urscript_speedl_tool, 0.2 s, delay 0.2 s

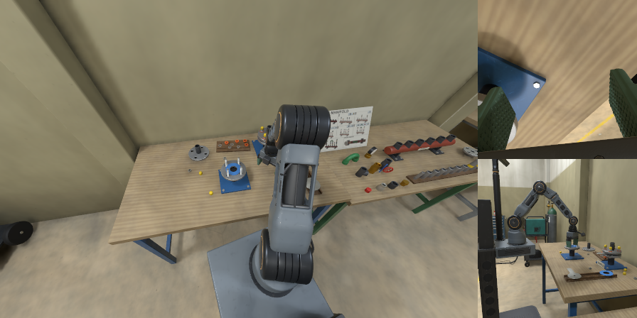R 152 631 525, -1 100 -1, 79 0 -61, 92. Base. Head -21 48. Camera 1610, 0 74 67, 100 0 0

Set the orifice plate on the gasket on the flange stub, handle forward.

speedl(in_tool([0.170, 0.193, 0.107, 0.00, 0.00, 0.93]), a=5)
rq_move(7)
set_base([0.000, 0.000, 0.00])
set_head([0.00, 0.00])
